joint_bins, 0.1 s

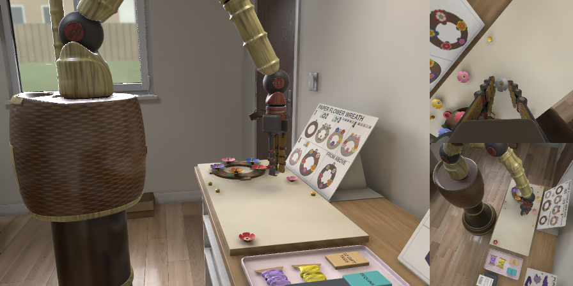R joints 23 37 38 77 -1 27 36, 581 -231 101, 0 -1 -100, -85 -53 0, 32. Torso joints 406. Base. Camera -34 -1180 445, 38 90 -22, 92 -39 -2

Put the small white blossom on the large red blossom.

120 128 128 128 128 129 135 61 128 128 128 128
